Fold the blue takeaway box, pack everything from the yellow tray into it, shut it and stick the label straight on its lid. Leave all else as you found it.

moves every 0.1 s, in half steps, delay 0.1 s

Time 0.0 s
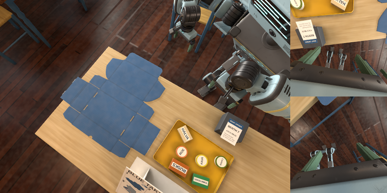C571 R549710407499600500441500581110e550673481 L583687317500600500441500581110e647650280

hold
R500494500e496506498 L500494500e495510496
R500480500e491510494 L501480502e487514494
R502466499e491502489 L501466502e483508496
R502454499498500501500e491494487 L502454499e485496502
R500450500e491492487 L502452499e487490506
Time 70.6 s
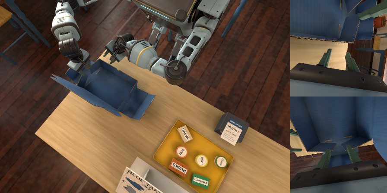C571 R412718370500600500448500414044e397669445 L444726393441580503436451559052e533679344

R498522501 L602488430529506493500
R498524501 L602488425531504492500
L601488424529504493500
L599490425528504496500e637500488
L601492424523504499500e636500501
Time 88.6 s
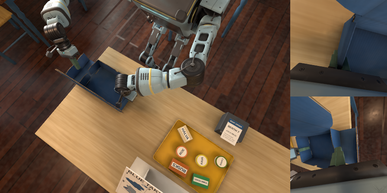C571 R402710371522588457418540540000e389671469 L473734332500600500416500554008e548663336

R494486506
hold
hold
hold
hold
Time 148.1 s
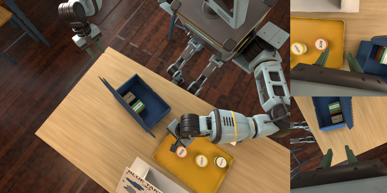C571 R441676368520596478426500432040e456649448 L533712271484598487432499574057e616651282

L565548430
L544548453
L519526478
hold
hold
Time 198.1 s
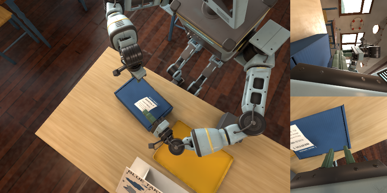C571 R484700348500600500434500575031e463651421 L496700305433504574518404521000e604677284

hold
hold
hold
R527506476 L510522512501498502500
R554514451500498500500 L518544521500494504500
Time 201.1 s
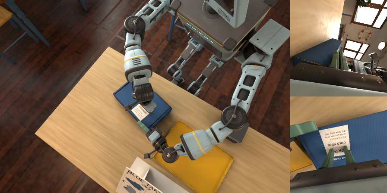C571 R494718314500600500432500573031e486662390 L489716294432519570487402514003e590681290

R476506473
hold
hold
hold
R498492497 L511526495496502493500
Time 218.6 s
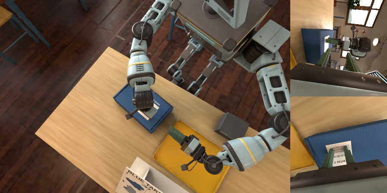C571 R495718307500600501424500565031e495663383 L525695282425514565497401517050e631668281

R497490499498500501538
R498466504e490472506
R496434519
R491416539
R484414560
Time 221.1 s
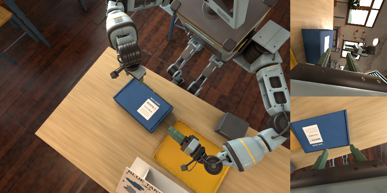C571 R483688342500600500424500565069e467646415 L525696282425514565497401517050e631668281

hold
hold
hold
hold
hold
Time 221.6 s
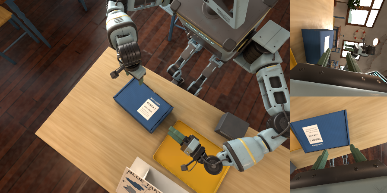C571 R483688342500600500424500565069e467646415 L525696282425514565497401517050e631668281

done
